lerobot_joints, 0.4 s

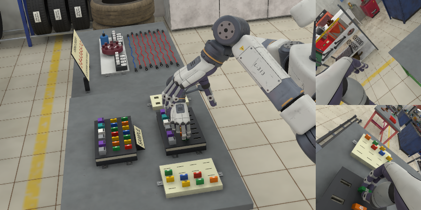R joints 78 60 -96 96 119 -57 -71, 494 -233 916, 0 1 -100, -4 100 1, 4, tips 15 37 124, 24 55 125, 6 57 125, -10 42 56, -22 42 51. L joints 129 57 -82 96 92 -100 39, 500 304 1366, 0 0 -100, -100 0 0, 96, tips 15 12 123, 21 -106 124, 4 -106 125, -13 -107 122, -28 -104 102. Torso joints 733. Base. Camera 563 1287 1922, 2 -87 -49, -100 2 -8
{"right_j1.pos": 78.4, "right_j2.pos": 59.9, "right_j3.pos": -95.5, "right_j4.pos": 95.5, "right_j5.pos": 119.2, "right_j6.pos": -57.1, "right_j7.pos": -70.8, "right_grip.pos": 4, "right_thumb_x.pos": 14.6, "right_thumb_y.pos": 37.2, "right_thumb_z.pos": 124.0, "right_index_x.pos": 24.2, "right_index_y.pos": 55.3, "right_index_z.pos": 125.3, "right_middle_x.pos": 6.1, "right_middle_y.pos": 57.0, "right_middle_z.pos": 124.6, "right_ring_x.pos": -9.9, "right_ring_y.pos": 42.1, "right_ring_z.pos": 56.2, "right_little_x.pos": -21.9, "right_little_y.pos": 42.1, "right_little_z.pos": 50.7, "left_j1.pos": 129.3, "left_j2.pos": 57.4, "left_j3.pos": -82.0, "left_j4.pos": 96.0, "left_j5.pos": 92.3, "left_j6.pos": -99.7, "left_j7.pos": 38.9, "left_grip.pos": 100, "left_thumb_x.pos": 15.1, "left_thumb_y.pos": 12.0, "left_thumb_z.pos": 123.1, "left_index_x.pos": 21.1, "left_index_y.pos": -105.7, "left_index_z.pos": 124.2, "left_middle_x.pos": 4.0, "left_middle_y.pos": -106.2, "left_middle_z.pos": 125.3, "left_ring_x.pos": -12.5, "left_ring_y.pos": -106.9, "left_ring_z.pos": 121.5, "left_little_x.pos": -28.1, "left_little_y.pos": -104.4, "left_little_z.pos": 102.2, "t1.pos": 732.8, "forward.pos": 0.0, "left.pos": 0.0, "turn_left.pos": 0.0}

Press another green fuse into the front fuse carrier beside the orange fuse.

{"right_j1.pos": 76.8, "right_j2.pos": 59.2, "right_j3.pos": -96.9, "right_j4.pos": 93.6, "right_j5.pos": 119.8, "right_j6.pos": -55.4, "right_j7.pos": -73.4, "right_grip.pos": 0, "right_thumb_x.pos": 20.8, "right_thumb_y.pos": 75.8, "right_thumb_z.pos": 102.9, "right_index_x.pos": 19.2, "right_index_y.pos": 34.8, "right_index_z.pos": 115.8, "right_middle_x.pos": 5.0, "right_middle_y.pos": 39.5, "right_middle_z.pos": 115.1, "right_ring_x.pos": -9.9, "right_ring_y.pos": 42.6, "right_ring_z.pos": 56.2, "right_little_x.pos": -21.9, "right_little_y.pos": 41.1, "right_little_z.pos": 51.7, "left_j1.pos": 129.0, "left_j2.pos": 57.2, "left_j3.pos": -82.2, "left_j4.pos": 95.9, "left_j5.pos": 92.1, "left_j6.pos": -99.5, "left_j7.pos": 39.0, "left_grip.pos": 100, "left_thumb_x.pos": 15.1, "left_thumb_y.pos": 12.0, "left_thumb_z.pos": 123.1, "left_index_x.pos": 21.1, "left_index_y.pos": -105.7, "left_index_z.pos": 124.2, "left_middle_x.pos": 4.0, "left_middle_y.pos": -106.2, "left_middle_z.pos": 125.3, "left_ring_x.pos": -12.5, "left_ring_y.pos": -106.9, "left_ring_z.pos": 121.5, "left_little_x.pos": -28.1, "left_little_y.pos": -104.4, "left_little_z.pos": 102.2, "t1.pos": 734.3, "forward.pos": 0.0, "left.pos": 0.1, "turn_left.pos": 0.0}
